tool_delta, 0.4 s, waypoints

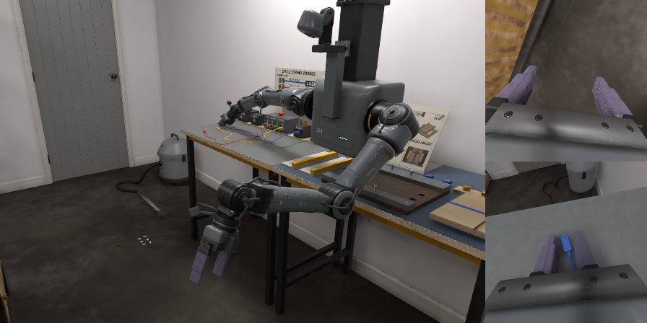R -134 509 2282, -50 58 64, 79 0 61, 28. L -85 545 731, -32 91 -27, 45 40 80, 94. Base. Camera 527, 0 32 95, 100 0 0

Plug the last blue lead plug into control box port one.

R500500500500500500472 L500500500 B500500500
